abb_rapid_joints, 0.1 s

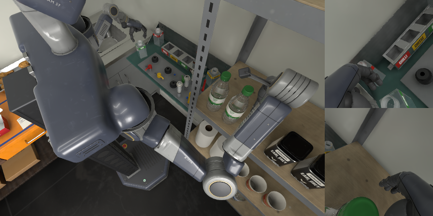R joints 63 69 -42 94 70 -99 -7, 494 -355 1230, 0 0 -100, 94 34 -1, 96, tips 15 -12 123, 21 106 124, 4 106 125, -13 107 122, -28 104 102. L joints 93 41 -61 104 55 -85 -20, 412 429 1058, 0 0 -100, -99 13 0, 62, tips 15 -9 124, 24 -85 125, 6 -85 125, -10 -41 66, -21 -39 60. Torso joints 717. Base. Camera 59 -432 1744, 23 43 -87, 82 -57 -7
T_ROB_R: MoveAbsJ [63.0,69.4,-42.0,93.8,69.6,-99.3,-6.6], vmax, fine, tool0;
T_ROB_R: g_MoveTo 96.0;
T_ROB_R: Set_thumb [14.9,-12.0,123.1];
T_ROB_R: Set_index [21.1,105.6,124.2];
T_ROB_R: Set_middle [3.9,106.3,125.3];
T_ROB_R: Set_ring [-12.6,106.7,121.6];
T_ROB_R: Set_little [-28.1,104.4,102.2];
T_ROB_L: MoveAbsJ [93.1,41.3,-60.6,103.9,55.4,-85.2,-20.4], vmax, fine, tool0;
T_ROB_L: g_MoveTo 61.6;
T_ROB_L: Set_thumb [15.2,-8.7,124.4];
T_ROB_L: Set_index [23.8,-85.3,125.4];
T_ROB_L: Set_middle [5.8,-85.3,125.4];
T_ROB_L: Set_ring [-10.1,-40.7,66.3];
T_ROB_L: Set_little [-21.4,-38.8,59.6];
Set_torso [716.7];
Set_base [0.0,0.0,0.0];

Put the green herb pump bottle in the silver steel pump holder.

T_ROB_L: MoveAbsJ [93.2,41.0,-60.8,103.8,55.1,-85.0,-20.6], vmax, fine, tool0;
T_ROB_L: g_MoveTo 60.1;
T_ROB_L: Set_thumb [15.3,-11.2,124.3];
T_ROB_L: Set_index [23.7,-82.9,125.4];
T_ROB_L: Set_middle [6.3,-82.7,125.3];
T_ROB_L: Set_ring [-10.2,-40.9,66.3];
T_ROB_L: Set_little [-20.6,-38.8,59.5];
Set_base [0.1,-0.1,0.0];
